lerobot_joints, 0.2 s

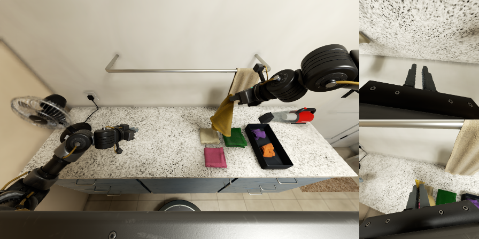R joints 117 54 -113 128 -49 -20 -48, 554 -245 685, 62 31 -72, 46 -89 1, 5. L joints 17 45 -26 120 -47 -49 79, 535 265 462, 70 -24 -68, 33 95 0, 16. Torso joints 936. Base. Head 0 50. Camera 127 0 1041, 64 0 -77, 0 -100 0
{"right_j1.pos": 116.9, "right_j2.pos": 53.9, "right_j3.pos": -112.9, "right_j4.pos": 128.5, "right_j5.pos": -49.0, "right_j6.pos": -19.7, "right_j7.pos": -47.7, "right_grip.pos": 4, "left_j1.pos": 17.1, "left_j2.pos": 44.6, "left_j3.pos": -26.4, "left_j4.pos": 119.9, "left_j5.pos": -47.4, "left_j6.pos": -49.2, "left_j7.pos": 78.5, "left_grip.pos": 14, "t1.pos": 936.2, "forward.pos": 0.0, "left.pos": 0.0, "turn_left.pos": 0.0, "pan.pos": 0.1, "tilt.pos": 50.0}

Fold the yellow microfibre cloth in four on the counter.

{"right_j1.pos": 114.9, "right_j2.pos": 49.8, "right_j3.pos": -111.7, "right_j4.pos": 127.1, "right_j5.pos": -48.1, "right_j6.pos": -20.1, "right_j7.pos": -43.6, "right_grip.pos": 3, "left_j1.pos": 17.1, "left_j2.pos": 44.5, "left_j3.pos": -26.4, "left_j4.pos": 119.9, "left_j5.pos": -47.4, "left_j6.pos": -49.3, "left_j7.pos": 78.5, "left_grip.pos": 14, "t1.pos": 936.2, "forward.pos": 0.1, "left.pos": 0.0, "turn_left.pos": 0.0, "pan.pos": 0.2, "tilt.pos": 50.0}
